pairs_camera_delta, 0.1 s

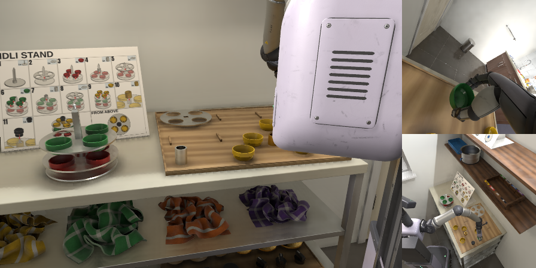R 313 -84 1072, 0 93 36, 98 8 -21, 54, tips 13 6 105, 20 73 105, 5 73 105, -8 34 50. Base. Camera 384, 0 -94 -35

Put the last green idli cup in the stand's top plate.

position x=+0 y=+0 z=+0 rotation rx=+0.0 ry=+0.0 rz=+0.0 grip=-15 thumb thumb_x=+0 thumb_y=+6 thumb_z=+0 index index_x=+0 index_y=-1 index_z=+0 middle middle_x=+0 middle_y=-3 middle_z=+0 ring ring_x=+0 ring_y=+1 ring_z=+0 | base forward=+0 left=+0 turn_left=+0.0
